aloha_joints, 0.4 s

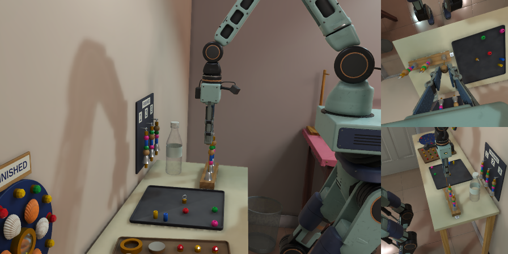R joints 14 30 10 119 -9 32 2, 450 -39 177, 0 0 -100, -1 100 0, 22. Torso joints 390. Base. Camera 341 1151 499, 14 -96 -24, -99 -15 4
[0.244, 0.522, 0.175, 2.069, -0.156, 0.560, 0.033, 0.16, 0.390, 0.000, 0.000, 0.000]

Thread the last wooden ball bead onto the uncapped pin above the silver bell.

[0.237, 0.552, 0.164, 2.083, -0.165, 0.516, 0.040, 0.00, 0.390, 0.000, 0.000, 0.000]
